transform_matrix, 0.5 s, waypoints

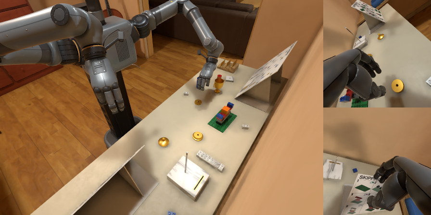R 514 -225 1166, 1 0 -100, 91 -40 1, 44, tips 17 17 123, 26 77 124, 6 77 125, -13 40 66. L 474 325 889, 2 -4 -100, -32 94 -5, 31, tips 17 -23 123, 26 -71 124, 6 -71 124, -13 -40 66. Base. Camera 903 -375 1512, -54 46 -70, 69 72 -6
right matrix: 0.404 0.915 0.009 0.514 0.915 -0.404 0.002 -0.225 0.005 0.007 -1.000 1.166; gripper: 0.044; thumb: 0.017 0.017 0.123; index: 0.026 0.077 0.124; middle: 0.006 0.077 0.125; ring: -0.013 0.040 0.066
left matrix: -0.946 -0.324 0.019 0.474 -0.325 0.945 -0.043 0.325 -0.004 -0.047 -0.999 0.889; gripper: 0.031; thumb: 0.017 -0.023 0.123; index: 0.026 -0.071 0.124; middle: 0.006 -0.071 0.124; ring: -0.013 -0.040 0.066
base: 0.000 0.000 0.000

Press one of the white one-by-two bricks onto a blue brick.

right matrix: 0.404 0.915 0.010 0.514 0.915 -0.404 0.002 -0.225 0.006 0.009 -1.000 1.166; thumb: 0.017 0.016 0.123; index: 0.027 0.077 0.124; middle: 0.006 0.078 0.124; ring: -0.013 0.041 0.066
left matrix: -0.869 -0.495 0.016 0.366 -0.495 0.868 -0.038 0.313 0.005 -0.041 -0.999 0.833; index: 0.025 -0.071 0.124; ring: -0.013 -0.040 0.067
